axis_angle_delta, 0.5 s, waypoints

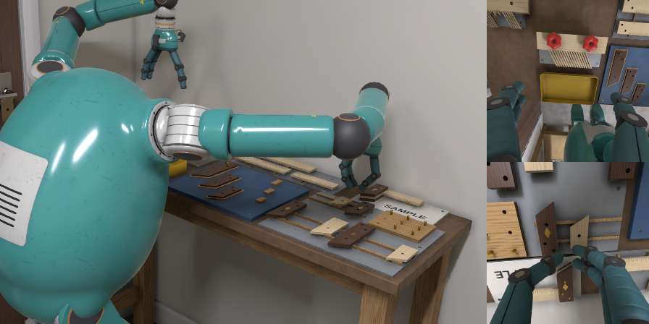R 532 -408 56, -2 5 -100, 2 100 5, 12, tips 0 -15 145, 12 14 147, -12 14 146. L 439 198 237, 0 0 -100, 0 -100 0, 126, tips 0 75 145, 12 -74 147, -12 -74 147. Base. Camera -848 -1065 640, 75 56 -34, 61 -79 5

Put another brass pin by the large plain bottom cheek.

right position: 0.5 -10.0 -0.8; rotation: 0.97 -0.25 0.00 0.5; gripper: 1.2; thumb: 0.0 0.0 0.1; index: 0.0 0.0 0.0; middle: 0.0 -0.1 0.0
left position: 0.0 0.0 0.0
base: 0.0 0.0 0.0
